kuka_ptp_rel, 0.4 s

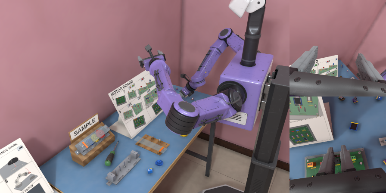R joints 108 52 37 128 6 68 92, 481 -226 92, 64 -6 -77, -8 -100 1, 18. L joints 143 73 53 133 52 11 62, 504 107 499, 67 -74 -7, -72 -67 18, 94. Torso joints 790. Base. Camera -113 1157 987, 46 -73 -51, -86 -51 -4

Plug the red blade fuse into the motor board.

R: PTP_REL {A1 -5.86, A2 -7.47, A3 2.68, A4 -3.69, A5 -1.95, A6 3.47, A7 3.82}
R: GRIP(9.7)
L: PTP_REL {A1 -0.13, A2 -0.04, A3 0.16, A4 0.01, A5 -0.17, A6 0.08, A7 0.14}
